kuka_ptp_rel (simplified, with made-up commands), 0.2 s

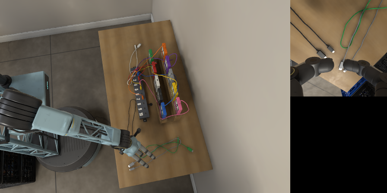R joints 43 34 16 113 -17 24 37, 627 -320 138, 17 -6 -98, 60 -78 16, 16, tips 0 -21 158, 30 124 158, 0 18 161, -30 125 157. Torso joints 513. Base. Camera 659 -485 1420, 7 34 -94, 98 -20 0

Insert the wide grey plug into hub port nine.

PTP_REL {A1 -3.92, A2 5.18, A3 -5.39, A4 -6.75, A5 -0.38, A6 7.58, A7 7.74}
GRIP(15.8)
